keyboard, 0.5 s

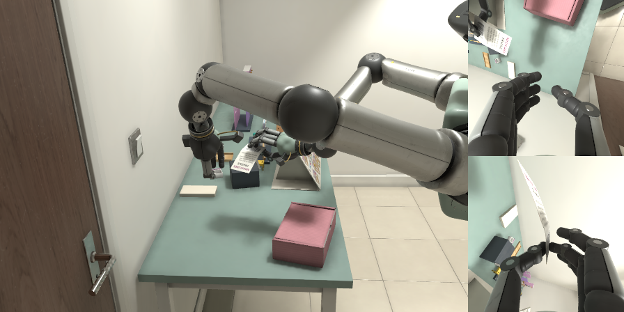R 50 548 1325, -86 19 48, -30 -94 -16, 0, tips 0 -3 142, 23 26 146, 0 11 141, -23 26 146. L -83 489 1051, 8 88 46, -8 47 -88, 17, tips 0 18 145, 23 -16 147, 0 -17 147, -23 -17 147. Base. Camera 814, -2 40 92, 100 5 0

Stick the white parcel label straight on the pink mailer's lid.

R> a39 r54 s95 i3 q10 j2 L> x1
